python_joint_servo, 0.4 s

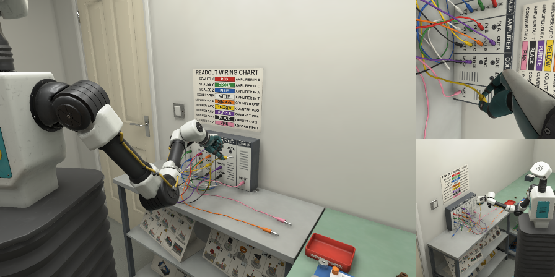R joints 17 23 97 -7 -68 -21, 532 -469 203, 11 -68 -73, 99 16 1, 2, tips 14 35 124, 16 59 125, 7 45 63, -10 43 56, -22 41 52. Torso joints 421. Base. Camera -531 -563 595, 95 14 -28, 14 -99 -2
arm.servo_j([0.301, 0.404, 1.696, -0.127, -1.186, -0.374])
arm.gripper.move(0.002)
arm.move_thumb(0.014, 0.035, 0.124)
arm.move_index(0.016, 0.059, 0.125)
arm.move_middle(0.007, 0.045, 0.063)
arm.move_ring(-0.010, 0.043, 0.056)
arm.move_little(-0.022, 0.041, 0.052)
torso.move(0.421)
base.move(0.000, 0.000, 0.000)

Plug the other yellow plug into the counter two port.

arm.servo_j([0.317, 0.500, 1.740, 0.373, -1.091, -0.818])
arm.gripper.move(0.000)
arm.move_thumb(0.017, 0.052, 0.118)
arm.move_index(0.019, 0.043, 0.119)
arm.move_ring(-0.011, 0.043, 0.056)
arm.move_little(-0.022, 0.041, 0.051)
